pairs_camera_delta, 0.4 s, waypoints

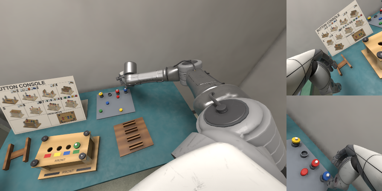R -145 -82 927, 0 68 73, -49 -64 59, 47, tips 13 20 134, 26 82 135, 6 82 135, -11 44 71. L -632 300 434, 0 68 73, 39 67 -63, 44, tips 14 -20 134, 25 -80 135, 6 -81 135, -10 -43 71. Base. Head -38 47. Camera 1516, 0 -68 -73

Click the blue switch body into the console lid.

R: position x=+2 y=+22 z=+23 rotation rx=+0.0 ry=-0.2 rz=-0.4 grip=-14 thumb thumb_x=+1 thumb_y=+8 thumb_z=+0 index index_x=+0 index_y=-8 index_z=+0 middle middle_x=+0 middle_y=-8 middle_z=+0 ring ring_x=+0 ring_y=+0 ring_z=+0 | L: position x=+0 y=+0 z=+0 thumb thumb_x=+0 thumb_y=+0 thumb_z=+0 index index_x=+1 index_y=-1 index_z=+0 middle middle_x=+0 middle_y=+0 middle_z=+0 ring ring_x=+0 ring_y=+0 ring_z=+0 | base forward=+0 left=+0 turn_left=+0.0 | head pan=+0.1 tilt=+0.0
